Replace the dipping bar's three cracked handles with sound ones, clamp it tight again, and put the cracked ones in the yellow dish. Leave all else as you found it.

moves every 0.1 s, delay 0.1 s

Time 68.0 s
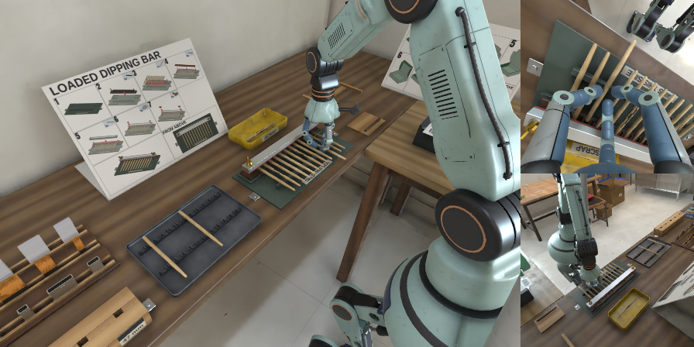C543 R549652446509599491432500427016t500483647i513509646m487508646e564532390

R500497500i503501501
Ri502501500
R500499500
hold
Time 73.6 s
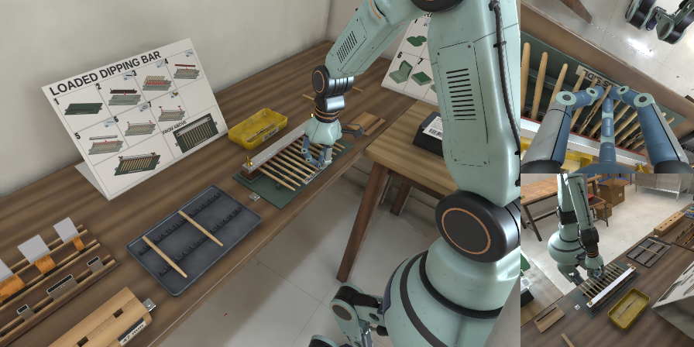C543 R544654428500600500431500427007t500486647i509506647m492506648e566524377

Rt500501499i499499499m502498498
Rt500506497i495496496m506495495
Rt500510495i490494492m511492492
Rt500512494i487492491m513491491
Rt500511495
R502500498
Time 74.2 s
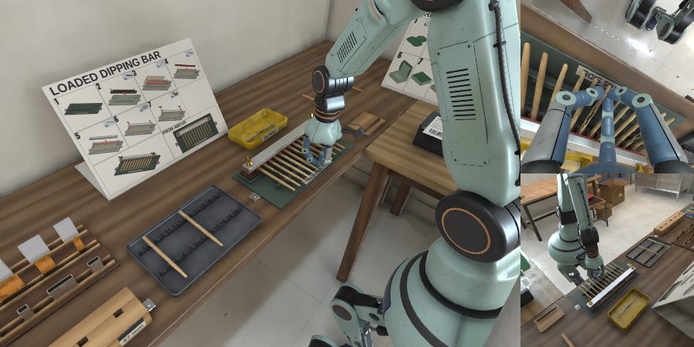C543 R544654428500600500431500427002t500486646i506504645m494504646e566524377

R505500495
R508500492
R510500491
R511499490m513492491
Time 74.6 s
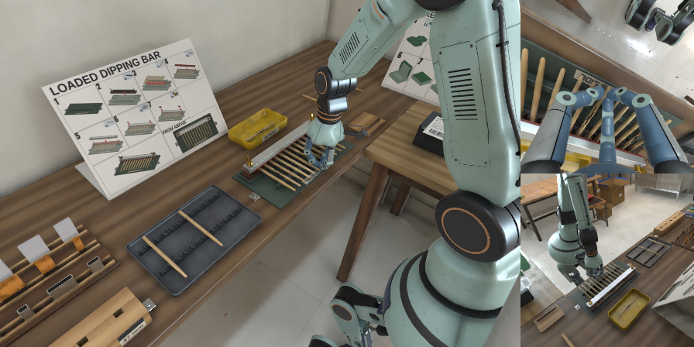C543 R546655426500600500431500427002t500487646i506504645m494504646e567524376

R511499490
R509493492
R505484496
R502476498
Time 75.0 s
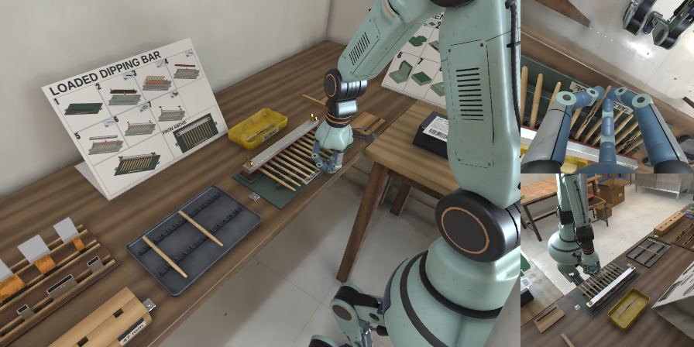C543 R551653422500600500431500427002t500487646i506504645m495504646e569521373

R499471501500501500500
R492473506500506500500
R482478513500513500500
R471486521500520500500
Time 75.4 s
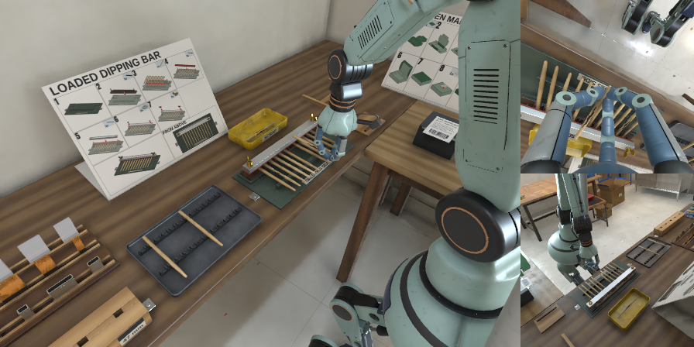C543 R550642423500600500429500430002t500487646i506504645m495504646e573518365

R460494528500527500500
R454500533499532500500
R453501534500533501500
R453500534500534501500
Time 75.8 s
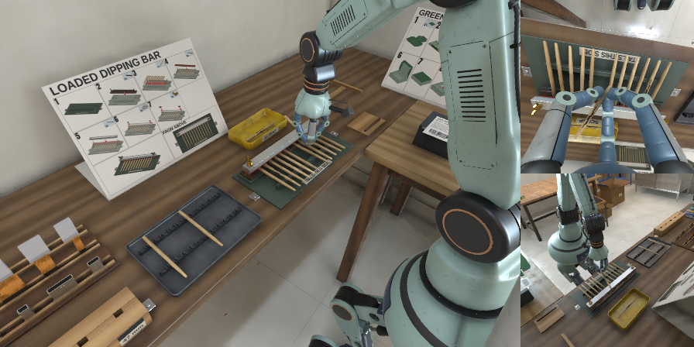C543 R534638435501600500407500462002t500487646i506504645m495504646e566523374

R453500533500534501500
R452501534501534501500
R452501534501533501500
R455500533501532501500
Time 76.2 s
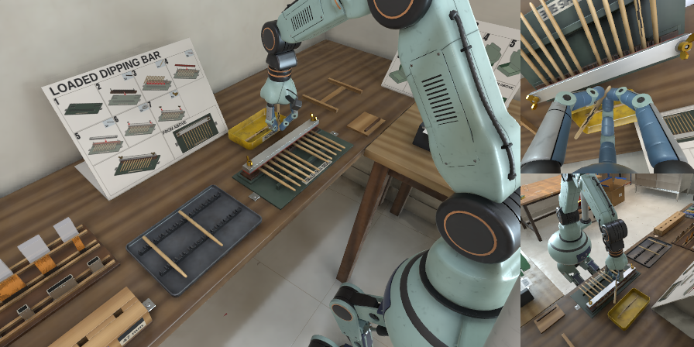C543 R513638450501600499401501513002t500487646i506504645m495504646e555534386

R460500529501529501500
R469502522501523501500
R481505514500514501500
R491505507500506501500
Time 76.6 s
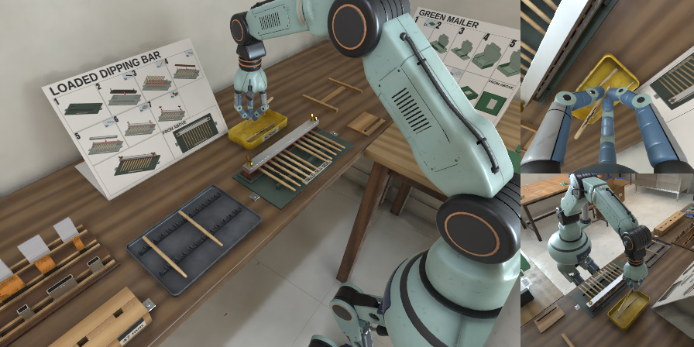C543 R496638463501600500415501553002t500487646i506504645m495504646e546550397

hold
R500500500501500501500
hold
hold
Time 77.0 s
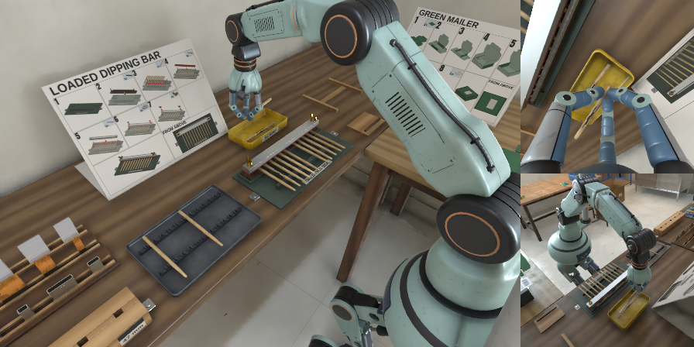C543 R493640464500600500419500558002t500487646i506504645m495504646e544553398

hold
R500505500499500501500
R500513500498501501500
R500523501497501502500
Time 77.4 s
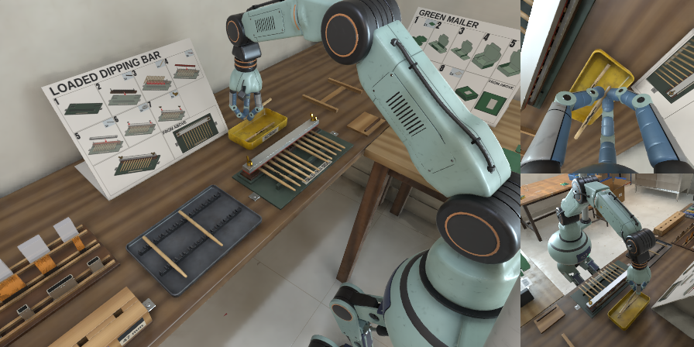C543 R493640464499600499419500558002t500487646i506504645m495504646e544553398

R500529501496501503500
R501527500
R501522500499500501500
R500517500
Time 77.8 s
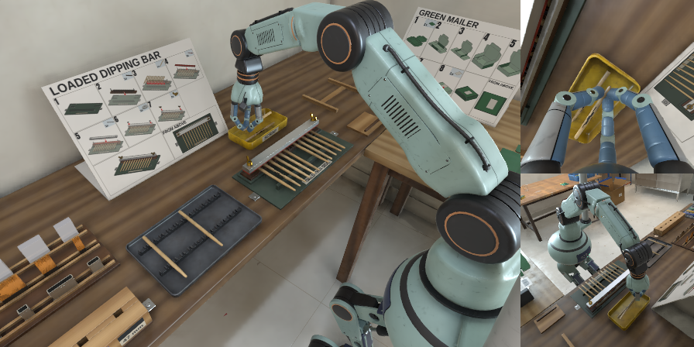C543 R494651464496600495419500559002t500487646i506504645m495504646e544558402

R500513500t500508497i491495495m509494494
R501507500t500503499i497498498m503498498
Rt500499500i501501500m499501500
R500500500t500497500i503501500m497501500
